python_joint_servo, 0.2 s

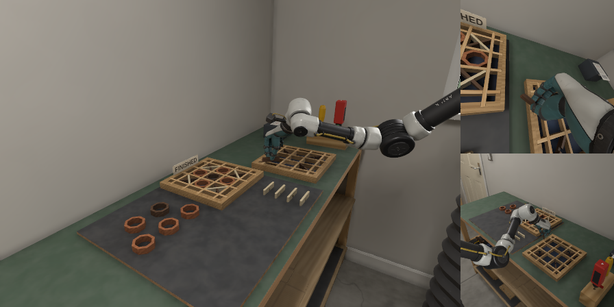R joints 27 30 76 -2 -82 64, 521 -541 70, 11 5 -99, 33 -94 -1, 1, tips 15 40 124, 21 57 124, 3 55 124, -10 40 66, -21 39 59. Torso joints 396. Base. Camera 776 415 469, -9 -93 -36, -99 11 -2
arm.servo_j([0.476, 0.532, 1.329, -0.029, -1.428, 1.124])
arm.gripper.move(0.001)
arm.move_thumb(0.015, 0.040, 0.124)
arm.move_index(0.021, 0.057, 0.124)
arm.move_middle(0.003, 0.055, 0.124)
arm.move_ring(-0.010, 0.040, 0.066)
arm.move_little(-0.021, 0.039, 0.059)
torso.move(0.396)
base.move(0.000, 0.000, 0.000)

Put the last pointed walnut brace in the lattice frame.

arm.servo_j([0.428, 0.630, 1.312, 0.041, -1.403, 1.217])
arm.gripper.move(0.000)
arm.move_thumb(0.016, 0.055, 0.119)
arm.move_index(0.021, 0.050, 0.121)
arm.move_middle(0.004, 0.049, 0.121)
arm.move_little(-0.021, 0.040, 0.059)
